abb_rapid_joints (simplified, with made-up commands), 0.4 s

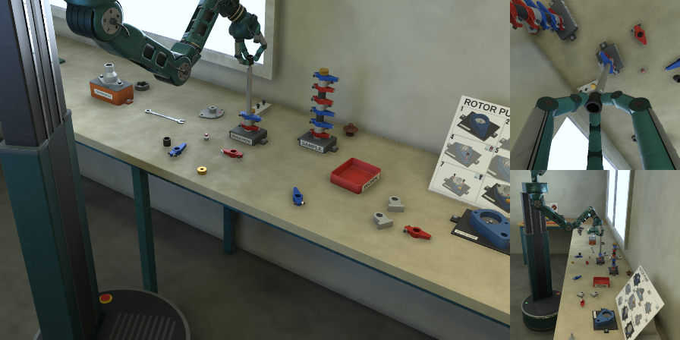R joints -62 44 91 -34 -96 -130, 399 476 295, 13 24 -96, -99 -1 -13, 21, tips 0 -20 151, 16 9 151, -15 9 151. Torso joints 732. Base. Camera 596 -1373 1037, -8 84 -53, 99 10 2
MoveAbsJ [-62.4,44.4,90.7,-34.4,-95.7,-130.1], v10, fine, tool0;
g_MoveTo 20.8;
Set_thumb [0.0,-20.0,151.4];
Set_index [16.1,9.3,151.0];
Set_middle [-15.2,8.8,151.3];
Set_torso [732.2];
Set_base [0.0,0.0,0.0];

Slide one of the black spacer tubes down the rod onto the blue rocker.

MoveAbsJ [-62.4,41.2,88.9,-34.2,-91.6,-127.2], v80, fine, tool0;
g_MoveTo 6.2;
Set_thumb [0.0,-12.1,148.2];
Set_index [5.4,3.0,145.5];
Set_middle [-4.1,2.7,145.9];
